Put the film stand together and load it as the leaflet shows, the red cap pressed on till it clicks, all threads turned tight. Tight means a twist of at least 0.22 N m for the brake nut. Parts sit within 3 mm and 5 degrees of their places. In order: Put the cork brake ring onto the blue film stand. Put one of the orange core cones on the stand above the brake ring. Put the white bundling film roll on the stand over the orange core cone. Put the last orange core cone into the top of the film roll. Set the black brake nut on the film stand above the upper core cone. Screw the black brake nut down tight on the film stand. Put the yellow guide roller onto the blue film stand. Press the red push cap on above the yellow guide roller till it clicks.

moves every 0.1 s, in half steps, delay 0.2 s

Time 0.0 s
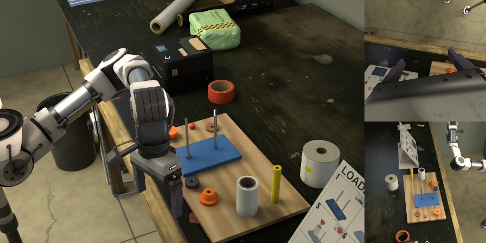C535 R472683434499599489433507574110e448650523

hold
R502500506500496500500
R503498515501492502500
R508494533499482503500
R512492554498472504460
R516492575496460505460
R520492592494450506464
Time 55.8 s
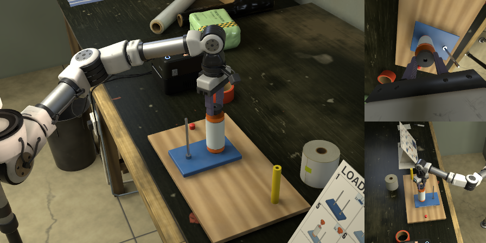C535 R510703548500600500432500426040e421663552

R499500498499604503500
R499500498499604503500
R499502498499604503500
R499502498499604503500
R499500498499604503500e501490497
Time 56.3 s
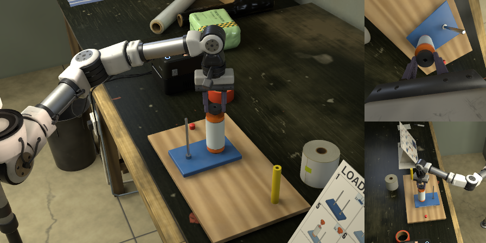C535 R510703548501600500401501513040e421664553

R499500498499604503500
R499502498501602502500
R499500498501588502500
R499500498501568502500
R500500500501538502500
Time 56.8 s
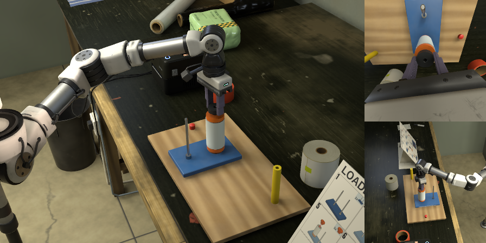C535 R510703548501600499453501588040e421664553

hold
R500500500501502502500
hold
hold
R500500500501500502512
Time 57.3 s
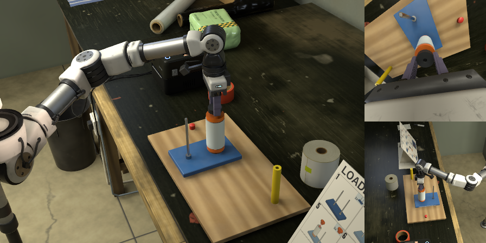C535 R510703548500600499483501599040e422664553

hold
hold
hold
R500500500502496499500
R500500500502472499500
R498500501500446500500
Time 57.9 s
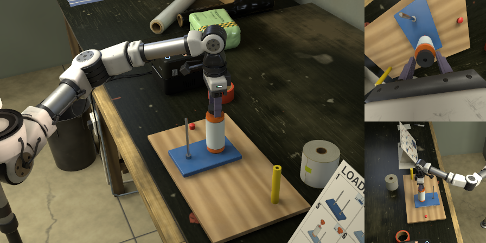C535 R510703548500600500483500599052e422664552

R500500500500420500500
R499502498499402498500
R499500498501394497500
R500500500500392500500
R500500500500392500500
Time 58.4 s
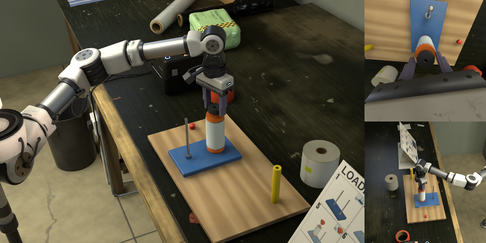C535 R510703548501600500427501568052e421663552

R500500500500392500500
R498500501502392499500
R500500500501392497500e496482498
R500500500501392497500
R500498500500390500500
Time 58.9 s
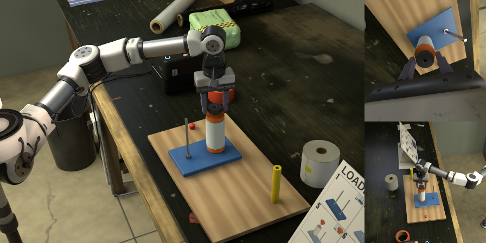C535 R510703548500600500403500476052e421661552

R500500500500390500500
R500500500501392497500
R500500500501392497500
R498500501500392500500
R500500500500392500500
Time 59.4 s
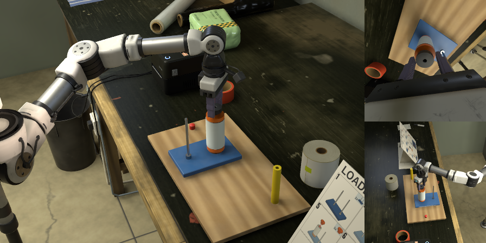C535 R510703548500600501468501405052e420657551

R500498500502392499500
R500500500501392497500
R500500500501392497500
R500500500500392500500
R500498500500392500500
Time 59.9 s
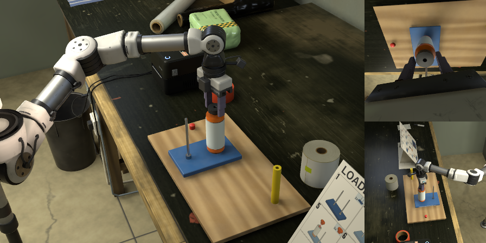C535 R510703548500600500563500422052e420653550

R500500500500392500500
R500500500501392497500e497500502
R500500500501392497500
R500500500500392500500e499496498
R500500500500392500500e501506502
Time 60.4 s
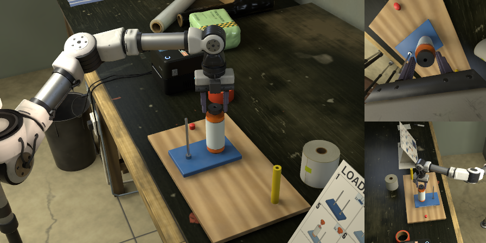C535 R510703548500600500599500510052e420650549

R500500500500394500500
R500500500500410500500
R500498500502430499460
R500500500500460500460
R500500500500486500460
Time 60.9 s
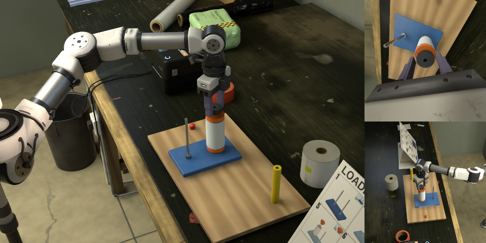C535 R510703548500600500558500581052e420649549

hold
R500500500500500500460
R500500500500500500490
R500500500500506500490
R499500498500528500490
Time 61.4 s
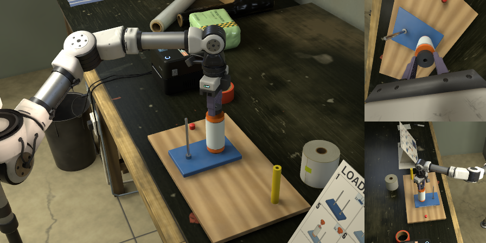C535 R510703548500600500543500591041e420648548

R499500498500554500500
R499500498498580501500
R499500498498598501500
R499500498498608501500
R499500498499610503500
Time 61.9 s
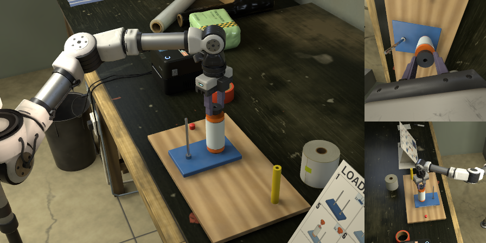C535 R510703548500600500578500563041e420650549

R499500498499610503500
R499500498499608503500
R499500498499608503500
R499500498499610503500
R499500498501610504500
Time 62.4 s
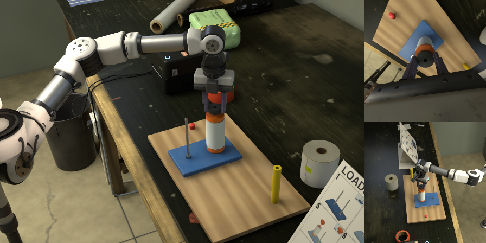C535 R510703548501600500595499469041e420654550

R499500498501608504500
R499500498501608502500e505518504
R499500498501610502500
R499500498501610502500
R499502498501608502500
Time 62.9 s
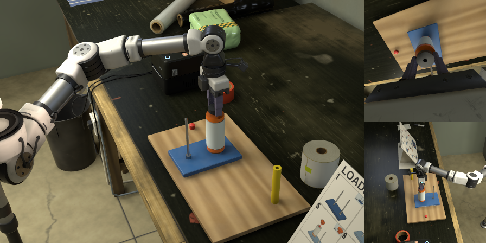C535 R510703548501600500525500403041e420658552

R499502498501608502500
R499502498501610502500
R499502498501610502500
R499502498501610502500
R499502498501608502500
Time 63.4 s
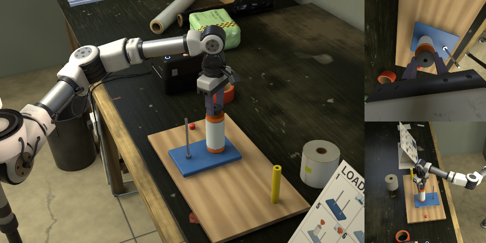C535 R510703548501600500432500427041e421661552

R499502498501608502500
R499502498499610503500
R499502498499610503500
R499502498499608503500
R499502498499608503500
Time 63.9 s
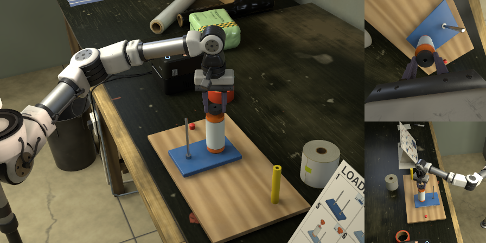C535 R510703548501600500402501518041e421663553

R499502498499610503500
R499502498499606503500
R499502498501590502500
R499502498501570502500
R499502498501540502500
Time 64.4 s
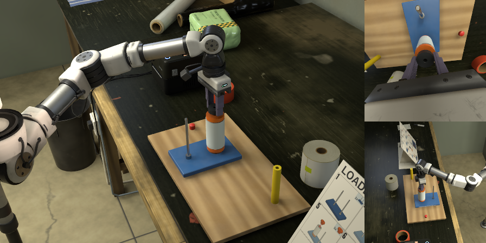C535 R510703548501600499460501592041e421665553

R499502498501516502500
hold
hold
R499502498501498502511
hold
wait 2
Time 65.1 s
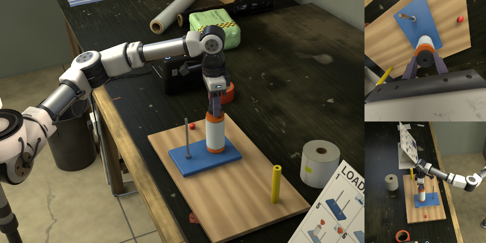C535 R510703548501600499485501599041e422666553

hold
hold
R500498500501496502500
R500500500500474500500
R500500500500446500500
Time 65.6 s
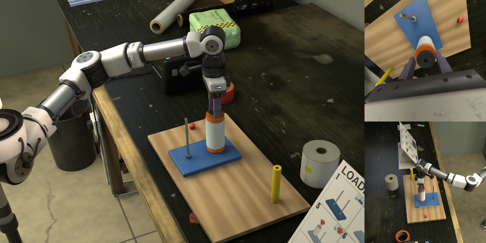C535 R510703548500600499484501599052e422666553

R500500500502418499500e494482499
R500498500502402499500
R501498502499394498500
R501500502499392498500e496484498
R501500502502390499500
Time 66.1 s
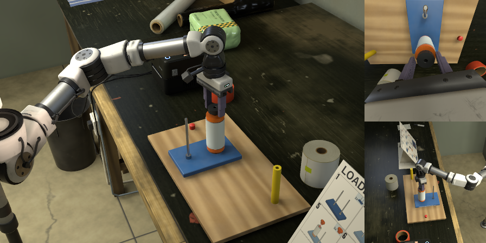C535 R510703548500600500435500576052e421663552

R500500500500390500500
R500500500500392500500
R500500500501392497500
R500500500501392497500
R498500501500392500500
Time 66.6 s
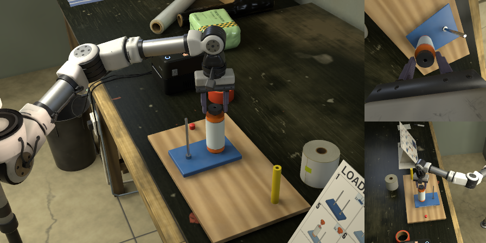C535 R510703548500600500401500486052e421659552

R500500500500392500500
R500500500502392499500
R500500500501392497500e497496499
R500498500499392498500
R500500500500392500500
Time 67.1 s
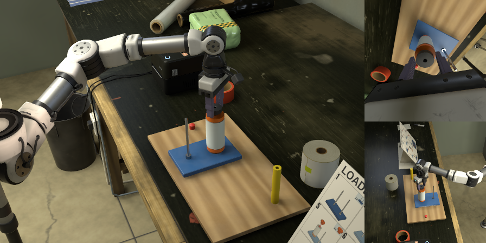C535 R510703548500600501458500409052e420656551

R500500500502392499500
R499500498502392499500
R500500500499390498500
R500500500499390498500
R500500500502392499500
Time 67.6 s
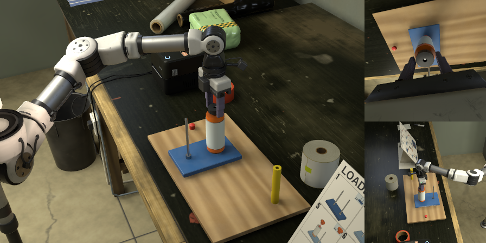C535 R510703548500600500554501416052e420653550

R500500500502392499500
R500498500500392500500e499490496
R500500500500392500500e500500500
R500500500500392500500e501510504
R500500500502392499500
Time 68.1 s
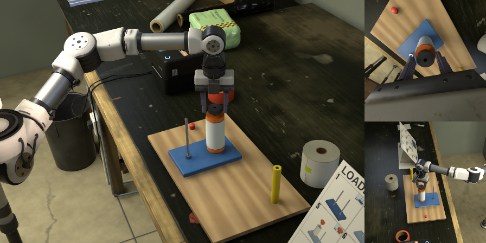C535 R510703548500600500600500500052e420649549

R500500500502394499500
R500500500501410497500
R500500500499430498500
R498500501500460500500
R502500499500486500500
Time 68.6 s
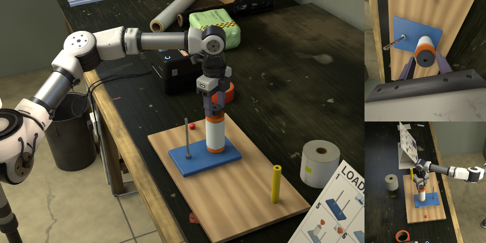C535 R510703548500600500558500581052e420648548

hold
R500500500500500500460
R500500500500500500460
R500500500500500500460
R500500500
hold
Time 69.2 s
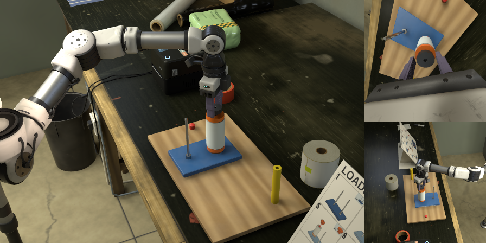C535 R510703548500600500543500591052e419647548

R499500498498502501460
R499500498500506500490
R499500498500526500490
R499500498498554501490
R499500498498582501500
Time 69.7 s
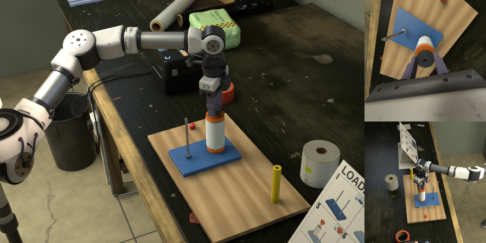C535 R510703548500600500546500589041e419647548

R499500498499600503500
R499500498499606503500
R499500498499608503500
R499500498499610503500
R499500498499610503500
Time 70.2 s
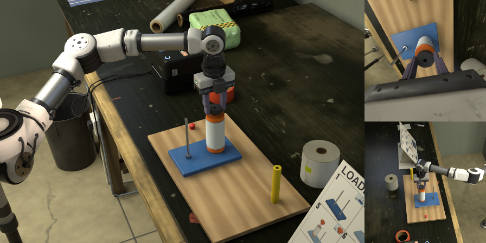C535 R510703548500600500593500537041e420651549

R499500498499608503500e506524506
R499500498501608504500
R499500498501610504500
R499500498501610504500
R499500498499608503500
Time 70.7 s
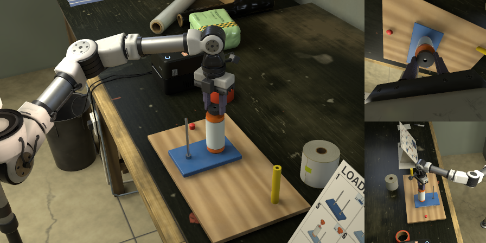C535 R510703548501600500575499434041e420656551

R499500498501608502500
R499500498501610502500
R499502498501610502500
R499502498501608502500
R499502498501608502500
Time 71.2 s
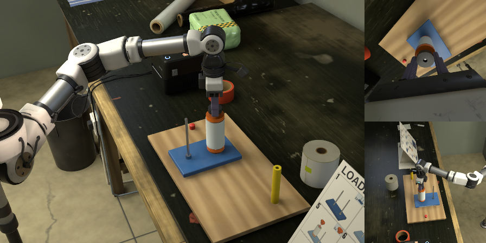C535 R510703548501600500485500401041e420659552

R499502498501610502500
R499502498501610502500
R499502498501608502500
R499502498501608502500
R499502498501610502500
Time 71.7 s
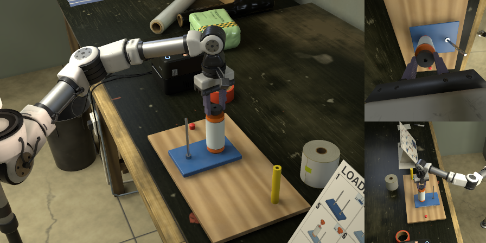C535 R510703548501600500409501459041e421662552

R499502498501610502500
R499502498499608503500
R499502498499608503500
R499502498501610502500
R499502498501606502500
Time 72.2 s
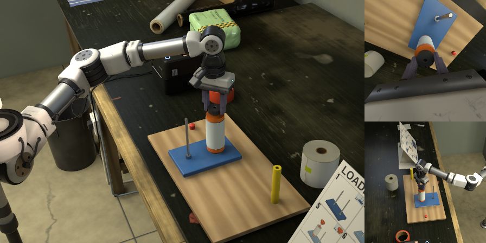C535 R510703548501600500416501555041e421664553

R499502498501590502500
R499502498502570503500
R499502498502542503500
hold
R499502498501502502500
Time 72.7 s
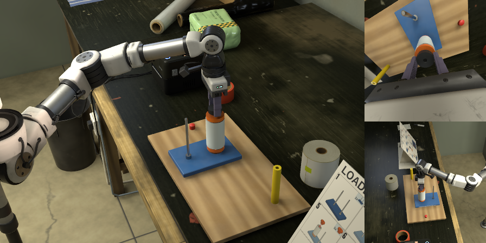C535 R510703548501600499481501598041e421665553

hold
R500500500500500500500
hold
hold
hold
R500500500500500500511
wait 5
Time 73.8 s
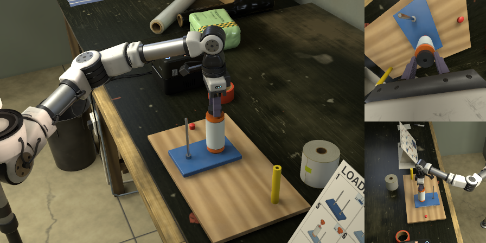C535 R510703548501600499485501599051e422665553

R500500500500498500500
R500500500501478502500
R499500498501450502500
R499500498500424500500
R500500500502404499500
R500500500502394499500
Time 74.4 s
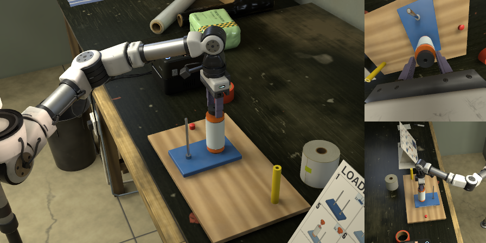C535 R510703548500600500461500592052e422665553

R502502499502392499500
R500502500499392498500
R500500500499392498500
R498498501500392500500
R500498500502392499500
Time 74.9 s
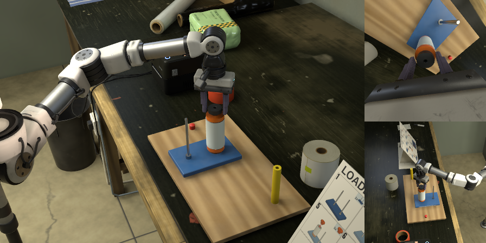C535 R510704548500600500402500520052e421663552

R500500500502392499500
R500500500499392498500
R500500500499392498500
R499500503502390499500
R500500500502390499500
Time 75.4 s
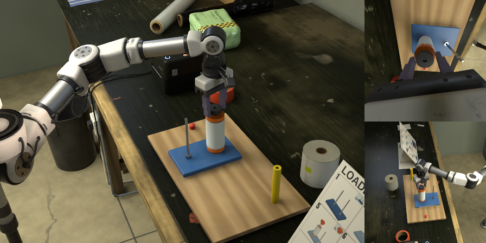C535 R510703548500600500430500428052e421660552

R500500500501392497500
R500500500499392498500
R500500500500392500500
R500500500500392500500
R500500500502392499500
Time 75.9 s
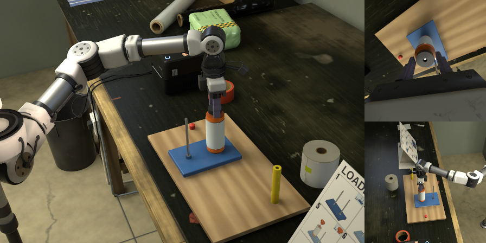C535 R510703548500600500523500403052e420657551

R500498500502392499500
R500500500500392500500
R500500500499392498500
R500500500502392499500
R500498500502392499500
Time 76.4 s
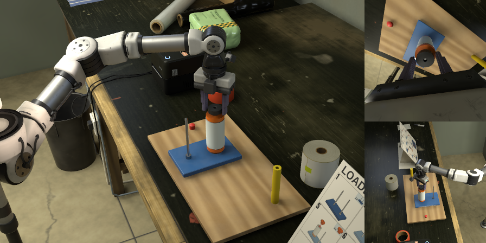C535 R510704548499600500594500466052e420653550

R500500500502392499500
R500500500499392498500e498500501
R500500500499392498500
R500500500500406500500
R500500500500424500500
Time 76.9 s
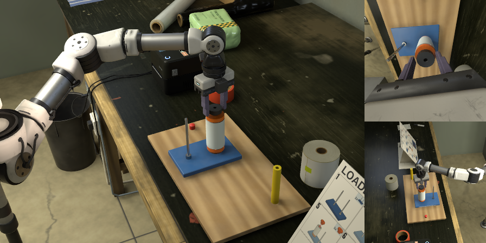C535 R510703548500600499579500561052e420650549

R500500500500454500500
hold
R500500500500498500500
R500500500500500500460
R500500500500500500460
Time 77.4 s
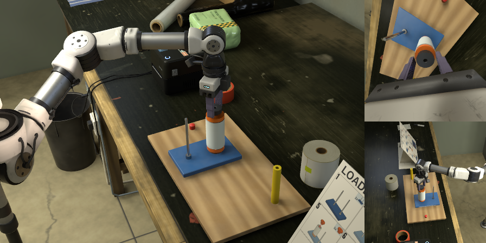C535 R510703548500600500543500590052e420648548

R500500500500500500460
hold
R500500500500500500460
R500500500500500500490
R500500500500502500490
R500500500500522500490
R500500500500548500500
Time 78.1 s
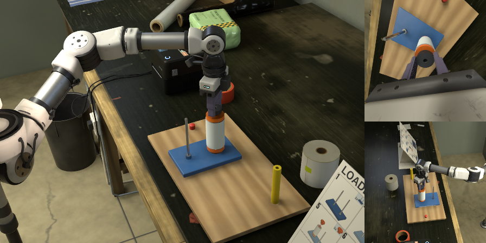C535 R510703548500600500543500590041e420648548

R499500498500576500500
R499500498500596500500
R499500498498606501500
R499500498499608503500e504524507
R499500498499608503500
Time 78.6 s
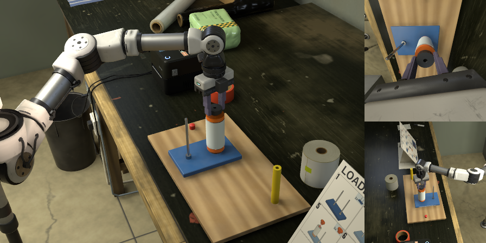C535 R510703548500600500587500549041e420650549

R499500498499610503500
R499500498499610503500
R499500498499608503500
R499500498499608503500
R499500498501608504500
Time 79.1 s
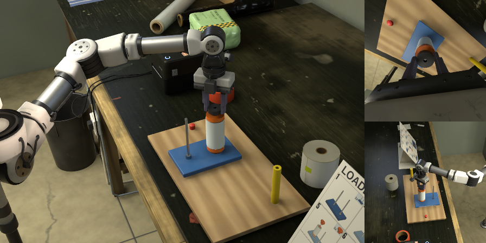C535 R510703548501600500588499453041e420655551

R499500498501608504500
R499500498502608503500
R497502499501610502500
R497502499501610502500
R497502499501608502500
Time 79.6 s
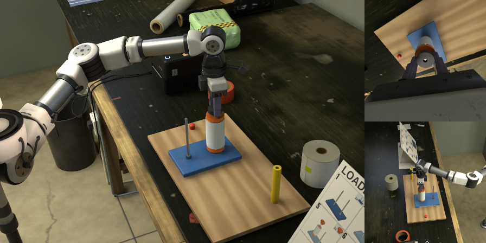C535 R510703548500600500518500402041e421659552

R497502499501608502500
R497502499501608502500
R497502499501608502500
R497502499501610502500
R499502498501610502500
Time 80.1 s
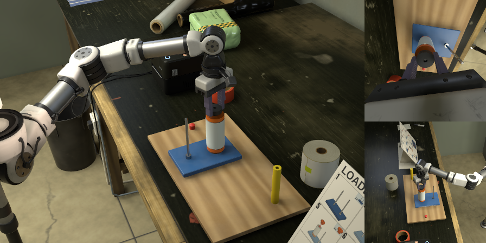C535 R510703548501600499427500432041e421662552

R500502500501608502500
R500502500501608502500
R500502500501608502500
R500502500501608502500
R500502500501608502500
